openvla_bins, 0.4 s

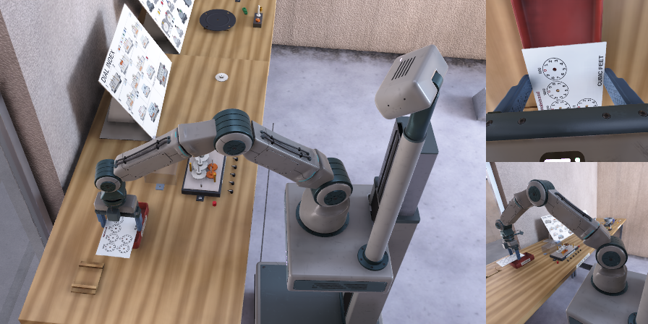R -354 182 1717, -1 66 76, 99 9 -7, 96. Base. Camera 1489, 2 -66 -75

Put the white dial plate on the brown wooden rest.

84 182 103 128 128 128 208 128 128 128
